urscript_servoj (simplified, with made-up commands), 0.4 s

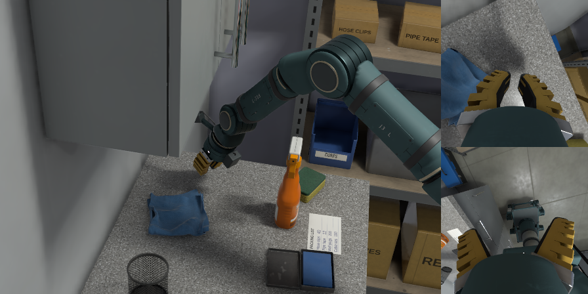R joints -43 37 -9 104 -14 52 44, 459 75 248, 0 0 -100, 0 -100 0, 87. L joints 60 39 -7 84 -18 14 12, 336 769 64, 17 40 -90, 88 -47 -4, 16. Torso joints 184. Camera -905 384 1058, 78 22 -59, 31 -95 5
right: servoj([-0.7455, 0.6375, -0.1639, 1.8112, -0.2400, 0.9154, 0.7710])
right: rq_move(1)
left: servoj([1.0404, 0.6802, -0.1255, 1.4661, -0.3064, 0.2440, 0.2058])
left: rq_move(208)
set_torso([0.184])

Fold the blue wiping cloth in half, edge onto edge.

left: servoj([0.9400, 0.7517, -0.2652, 1.4781, -0.2572, 0.1307, 0.3686])
left: rq_move(215)
